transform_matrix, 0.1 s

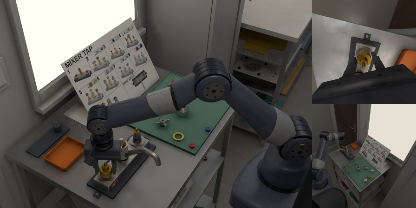R 499 396 924, 0 0 -100, 79 61 0, 46. Base. Camera -145 928 1917, 48 -59 -65, -77 -64 1
matrix: -0.609 0.793 0.003 0.499 0.793 0.609 -0.004 0.396 -0.005 0.000 -1.000 0.924; gripper: 0.046
base: 0.000 0.000 0.000

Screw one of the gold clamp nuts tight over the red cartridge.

matrix: -0.899 0.437 0.004 0.499 0.437 0.899 -0.004 0.396 -0.005 -0.002 -1.000 0.924
